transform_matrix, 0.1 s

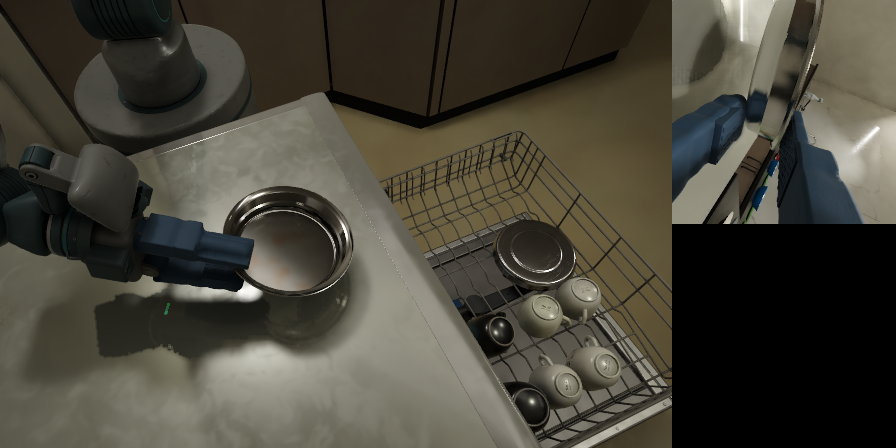R 587 40 735, 46 85 -25, 7 25 97, 32. Camera 858 65 1142, -54 16 -83, 38 92 -7
matrix: -0.885 0.071 0.461 0.587 0.463 0.248 0.851 0.040 -0.054 0.966 -0.252 0.735; gripper: 0.032

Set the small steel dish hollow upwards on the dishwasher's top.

matrix: -0.882 0.073 0.466 0.587 0.469 0.243 0.849 0.034 -0.051 0.967 -0.248 0.719; gripper: 0.000
